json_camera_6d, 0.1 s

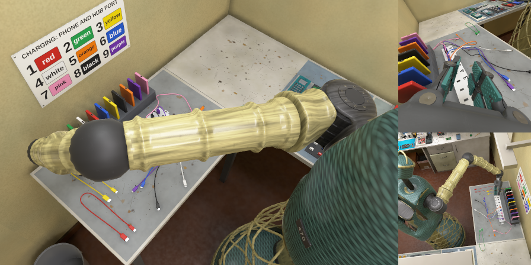R -318 35 1093, 68 -11 72, 27 96 -11, 28. Camera 1117, 7 -53 -84
{"arm": {"position": [-0.318, 0.035, 1.093], "rotation": [0.680, -0.271, -0.681, 0.268, 0.957, -0.113], "gripper": 0.028}}

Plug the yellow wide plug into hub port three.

{"arm": {"position": [-0.318, 0.045, 1.089], "rotation": [0.740, -0.039, -0.672, 0.002, 0.998, -0.056], "gripper": 0.028}}
